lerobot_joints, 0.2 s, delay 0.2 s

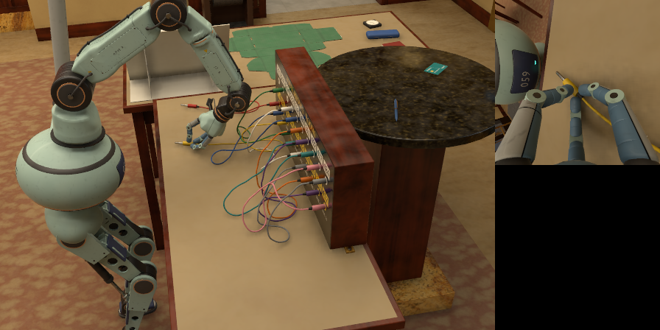R joints 5 42 105 14 66 8, 312 20 14, -61 26 -75, 69 -29 -66, 12, tips 0 -16 146, 12 4 145, -13 3 145. Torso joints 278. Base. Camera 234 -1627 1085, 12 80 -58, 98 -18 -4
{"j1.pos": 5.3, "j2.pos": 41.7, "j3.pos": 105.2, "j4.pos": 13.6, "j5.pos": 66.0, "j6.pos": 7.5, "grip.pos": 8, "thumb_x.pos": 0.0, "thumb_y.pos": -15.7, "thumb_z.pos": 146.1, "index_x.pos": 12.1, "index_y.pos": 3.5, "index_z.pos": 145.1, "middle_x.pos": -12.5, "middle_y.pos": 3.5, "middle_z.pos": 145.1, "t1.pos": 278.1, "forward.pos": 0.0, "left.pos": 0.0, "turn_left.pos": 0.0}

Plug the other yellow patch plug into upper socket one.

{"j1.pos": 5.3, "j2.pos": 42.0, "j3.pos": 105.3, "j4.pos": 13.7, "j5.pos": 65.6, "j6.pos": 7.4, "grip.pos": 1, "thumb_x.pos": 0.0, "thumb_y.pos": -15.5, "thumb_z.pos": 147.1, "index_x.pos": -8.1, "index_y.pos": -3.2, "index_z.pos": 134.9, "middle_x.pos": 8.4, "middle_y.pos": -3.4, "middle_z.pos": 135.0, "t1.pos": 277.8, "forward.pos": -0.1, "left.pos": 0.1, "turn_left.pos": 0.0}
